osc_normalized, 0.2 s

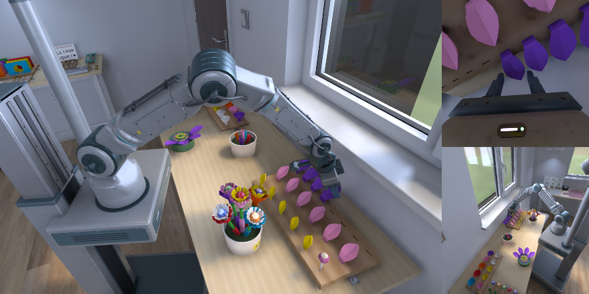R 727 27 48, 40 9 -91, 7 99 13, 50. Base. Camera 410 -601 704, -4 81 -59, 100 -1 -9

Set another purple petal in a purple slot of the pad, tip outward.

[0.024, 0.006, -0.061, 0.000, 0.000, 0.000, 0.09, 0.000, 0.000, 0.000]
